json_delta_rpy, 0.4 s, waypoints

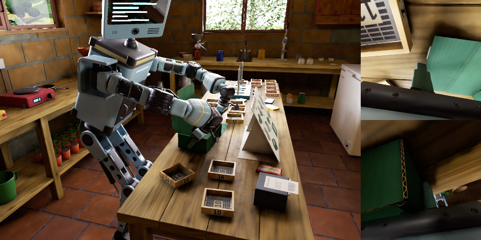R 454 -131 792, -55 6 -83, -23 -97 8, 12. L 551 270 780, -24 6 -97, -25 -97 0, 0. Base. Camera 713 -1303 1406, -24 90 -37, 97 25 -2

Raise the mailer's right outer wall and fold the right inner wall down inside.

{"right": {"position": {"x": -4.8, "y": -0.8, "z": -6.0}, "rotation": {"roll": -1.5, "pitch": 2.9, "yaw": 0.8}, "grip": 0.09}, "left": {"position": {"x": -3.0, "y": -24.0, "z": 33.1}, "rotation": {"roll": -7.6, "pitch": 1.9, "yaw": 3.6}}, "base": {"forward": 0.1, "left": 0.1, "turn_left": 0.0}}
